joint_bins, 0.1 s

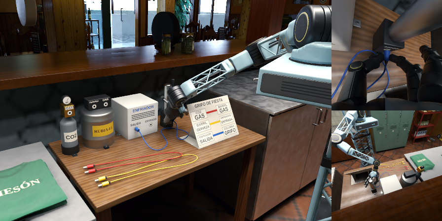R joints 58 105 59 94 27 -74 -17, 766 -275 69, 41 -53 -74, -29 -85 45, 10, tips 0 -18 175, 30 94 176, 0 15 176, -30 95 176. Torso joints 776. Base. Camera -38 1040 716, 51 -78 -36, -83 -55 3

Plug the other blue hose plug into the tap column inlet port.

128 128 128 128 128 128 128 0 128 128 128 128 128 128 128 128 128 128 128 128 128 128 128 128
